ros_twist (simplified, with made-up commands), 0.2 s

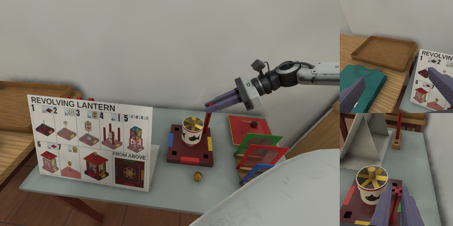R 428 -384 178, 48 64 -60, 80 -60 0, 17. L 470 333 411, 83 -17 -53, -18 -98 4, 128. Base. Head -30 44. Camera 141 -42 555, 62 -36 -69, -51 -86 0

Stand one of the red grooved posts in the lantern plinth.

right_twist: {linear: {x: 0.000, y: 0.000, z: -0.013}, angular: {x: 0.00, y: 0.00, z: 0.00}}
right_gripper: {position: 0.008}
left_twist: {linear: {x: 0.000, y: 0.000, z: 0.000}, angular: {x: 0.00, y: 0.00, z: 0.00}}
left_gripper: {position: 0.128}
cmd_vel: {linear: {x: 0.000, y: 0.000}, angular: {z: 0.00}}
head: {pan: 0.00, tilt: 0.00}
